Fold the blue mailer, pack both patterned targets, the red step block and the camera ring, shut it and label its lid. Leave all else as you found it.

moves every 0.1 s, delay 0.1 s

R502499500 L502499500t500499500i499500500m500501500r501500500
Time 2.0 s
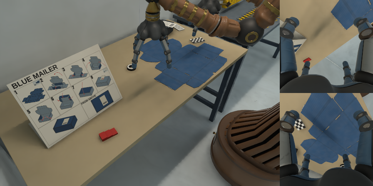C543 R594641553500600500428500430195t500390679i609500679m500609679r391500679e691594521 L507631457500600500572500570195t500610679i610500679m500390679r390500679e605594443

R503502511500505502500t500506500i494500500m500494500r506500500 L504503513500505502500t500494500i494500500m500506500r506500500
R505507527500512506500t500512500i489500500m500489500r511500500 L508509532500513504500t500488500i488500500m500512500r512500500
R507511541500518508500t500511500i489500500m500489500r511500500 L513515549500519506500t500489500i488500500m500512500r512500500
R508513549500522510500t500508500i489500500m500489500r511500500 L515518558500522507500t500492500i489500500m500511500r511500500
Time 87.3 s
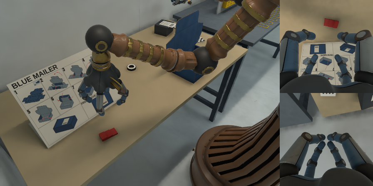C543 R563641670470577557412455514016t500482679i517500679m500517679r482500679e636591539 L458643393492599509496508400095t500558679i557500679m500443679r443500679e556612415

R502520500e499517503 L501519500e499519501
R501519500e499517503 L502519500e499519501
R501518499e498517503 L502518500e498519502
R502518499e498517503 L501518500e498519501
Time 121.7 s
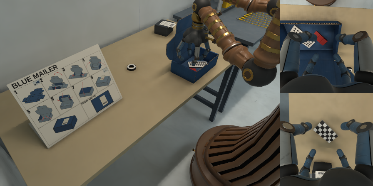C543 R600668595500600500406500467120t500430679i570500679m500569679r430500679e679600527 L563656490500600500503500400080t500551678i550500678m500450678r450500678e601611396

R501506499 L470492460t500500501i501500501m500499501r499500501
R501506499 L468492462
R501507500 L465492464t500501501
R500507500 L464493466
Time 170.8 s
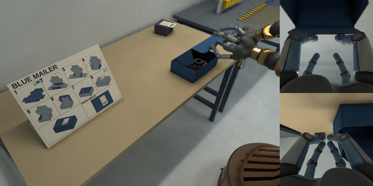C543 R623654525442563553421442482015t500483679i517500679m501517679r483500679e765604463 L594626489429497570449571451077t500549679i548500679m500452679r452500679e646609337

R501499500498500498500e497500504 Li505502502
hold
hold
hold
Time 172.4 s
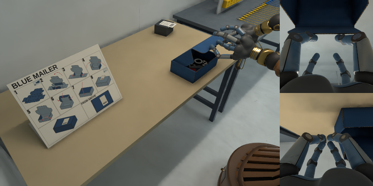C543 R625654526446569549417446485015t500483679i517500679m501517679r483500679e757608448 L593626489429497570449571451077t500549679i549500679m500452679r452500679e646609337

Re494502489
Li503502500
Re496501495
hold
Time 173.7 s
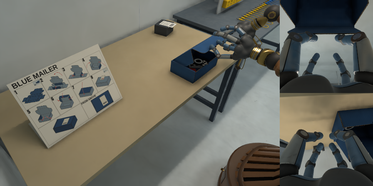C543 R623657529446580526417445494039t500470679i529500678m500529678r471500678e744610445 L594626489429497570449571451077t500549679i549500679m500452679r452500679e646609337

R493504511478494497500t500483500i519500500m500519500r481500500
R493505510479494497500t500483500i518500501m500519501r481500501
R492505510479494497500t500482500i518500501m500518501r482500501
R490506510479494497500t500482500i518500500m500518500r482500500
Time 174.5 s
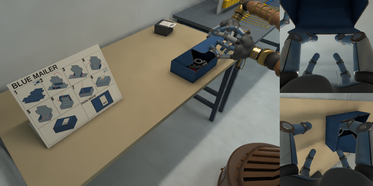C543 R614665536451579463413452511123t500428679i571500679m500571679r429500679e691600464 L593626489429497570449571451077t500549679i549500679m500452679r452500679e646609337

R488513498494498498500
R493513494
R498514495
R500512497 Li504503500
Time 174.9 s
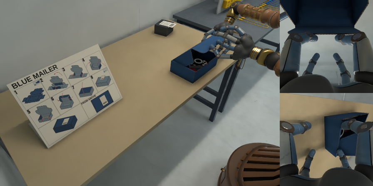C543 R609671535454576454412454512125t500428679i572500679m500572679r428500679e683593475 L593626489429497570449571451077t500549679i548500679m500452679r452500679e646609336

R501508498
Rm498498500
Ri497496500m497496500
Ri496496500m496496500
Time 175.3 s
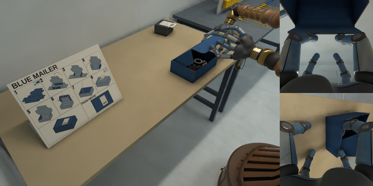C543 R610672536453575454413453513128t500428679i575503678m503575679r428500679e683593476 L594626489429497570449571451077t500549679i548500678m500452679r452500679e646609337

Ri495495501m495495501 Li504502501m500488501r489500501
Lm500487501r487500501
Ri494494501m494495501 Lm500487501r488500501
Rm494494500 Lm500488500r488500500
Ri493494500 Lm500488500r489500500
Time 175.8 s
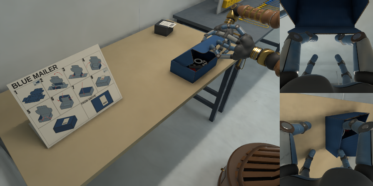C543 R610672535453575453413453513127t500428679i575502679m502574679r428500679e683593476 L594626489429497570449571451089t500549679i548500678m500440680r440500680e646609337

Ri493494500m494494500 Lm500489499r489500499
Ri493493500m493494500 Lm500492499r492500499
Ri493493500
Ri492493500
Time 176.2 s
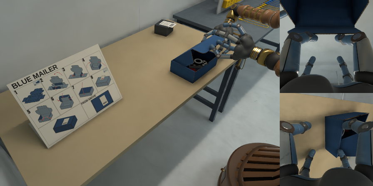C543 R609672535453575453413453513126t500428679i574501679m501573679r428500679e683593476 L594626488429497570449571451102t500549679i549500679m500427679r428500679e646609337

Rm493494501
hold
Ri492493501
Ri491493501m492494500
L499501499501500501500
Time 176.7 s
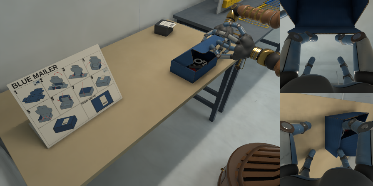C543 R609672535452574453413452513125t500428679i574501679m501573679r428500679e683593476 L594626488429497570449571451104t500549679i549500679m500425679r426500679e646609337

Ri491493500 L499503499504500504500
L500505498506500507500
L500506498507500508500
Rm493493500 L498508499507501508500
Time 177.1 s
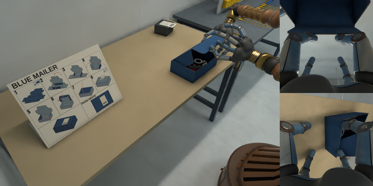C543 R609671535452574453413453513125t500428679i573501679m500573679r428500679e683593476 L594627488430488570444570456104t500549679i549499679m500425679r426500679e645609337

Ri491493500 L497513500506501507500
Rm492493500 L496518502505500505500
Ri491492499 L495520504
L493518506500499501500
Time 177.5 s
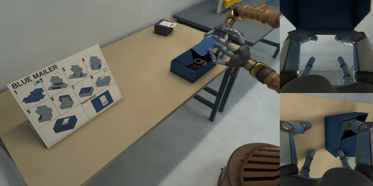C543 R609671535452574453413453513125t500428679i573500679m500573679r428500679e683593476 L593633488432477570438569463104t500549679i549499679m500425679r426500679e644610342

Ri490492499m492493499 L491517508498499499500
L491514508497499498500
L495508504
Lt500502500
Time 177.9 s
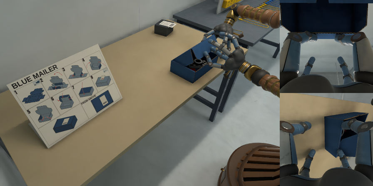C543 R609671535452574453413453513125t500428679i573500679m500572679r428500679e683593476 L590639491431479570439569461103t500547679i550500679m500425679r426500679e644611348

hold
Rm492494500 Li502502501
L499500501498500498500
L496500502492500492500
Ri490493500 L495499504486500487500
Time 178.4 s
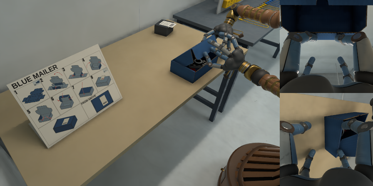C543 R609671535452574453413453513125t500428679i573500679m500572678r428500679e683593476 L590640491431481570440570460103t500548679i550500679m500425679r426500679e644611347

Ri489493500 L496499504486500487500
L497498504487500488500
L497499504488500488500
Rm493494501 L496498504488500488500
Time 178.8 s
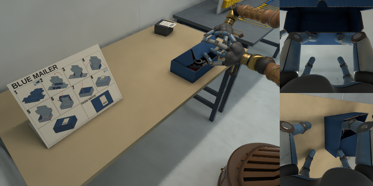C543 R609671535453574453413453513125t500428679i573500679m500572678r428500679e683593476 L588640493430505571452570448103t500548679i550500679m500425679r426500679e646610343

L496498504488500488500
L496499504487500487500
L495500504486500486500
L495500505484500485500
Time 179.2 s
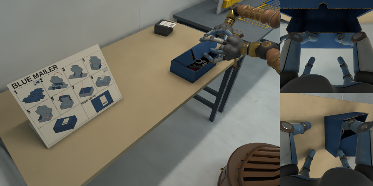C543 R609671535452574453413452513125t500428679i573500679m500572679r428500679e683593476 L586640495434534567467567433104t500549679i550501679m500425679r426500679e647610344

L494501506483499484500
Ri489492499m493494500 L494502507482499482500
L494503506481500482500
L494503506481500482500
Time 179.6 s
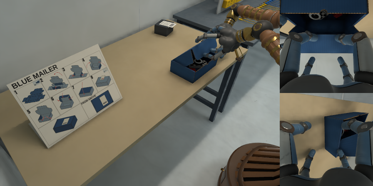C543 R609671535452574453413452513125t500428679i573500679m500572679r428500679e683593476 L585642497446563555481555419105t500549679i550501679m500425679r426500679e644611357

L494505505481499482500
L494505505481499482500
Rm493494499 L495507505481499482500
L494509504481499482500
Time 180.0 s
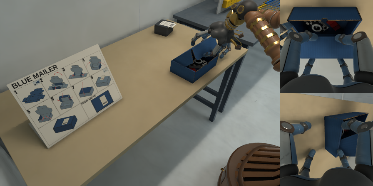C543 R609671535452574453413452513125t500428679i573500679m500572679r428500679e683593476 L583644498467588535493534406105t500550679i551502679m500425679r426500679e639609378

Ri488493499 L495514503483500484500
L496518502487500487500
L498514500492499493500m501502501
L500508497m504505501r505503501
